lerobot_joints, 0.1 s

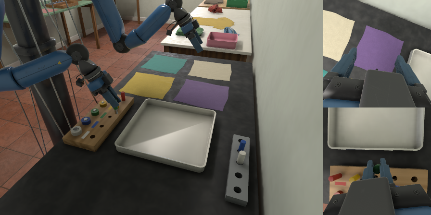R joints -34 -32 139 -12 -79 22, 319 -105 122, 50 10 -86, 20 -98 0, 17. L joints 8 12 122 -1 -99 1, 570 291 250, 57 10 -82, 17 -98 0, 92. Torso joints 721. Base. Camera 711 -716 594, -25 78 -58, 95 31 0
{"right_j1.pos": -34.4, "right_j2.pos": -31.5, "right_j3.pos": 138.8, "right_j4.pos": -11.7, "right_j5.pos": -79.3, "right_j6.pos": 22.3, "right_grip.pos": 18, "left_j1.pos": 8.3, "left_j2.pos": 12.3, "left_j3.pos": 121.8, "left_j4.pos": -0.9, "left_j5.pos": -99.0, "left_j6.pos": 1.2, "left_grip.pos": 98, "t1.pos": 720.6, "forward.pos": 0.0, "left.pos": 0.0, "turn_left.pos": 0.0}

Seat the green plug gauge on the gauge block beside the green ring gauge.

{"right_j1.pos": -44.1, "right_j2.pos": -35.2, "right_j3.pos": 137.4, "right_j4.pos": -16.1, "right_j5.pos": -76.5, "right_j6.pos": 32.2, "right_grip.pos": 11, "left_j1.pos": 8.4, "left_j2.pos": 12.3, "left_j3.pos": 121.7, "left_j4.pos": -0.9, "left_j5.pos": -98.9, "left_j6.pos": 1.2, "left_grip.pos": 98, "t1.pos": 720.7, "forward.pos": 0.0, "left.pos": -0.1, "turn_left.pos": 0.0}
